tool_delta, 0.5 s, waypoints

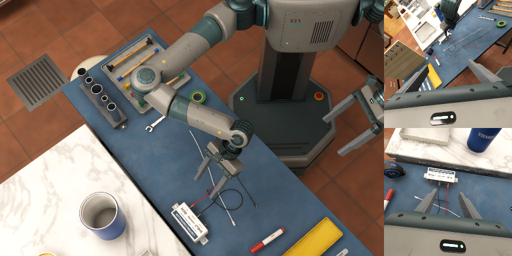R -53 1578 532, -45 82 -36, -63 0 78, 70. L 350 1387 622, -69 65 -32, -15 30 94, 128. Camera 1693, -6 90 43, 100 6 0

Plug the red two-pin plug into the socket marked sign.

R500500495500500500500 L500500500500500500500
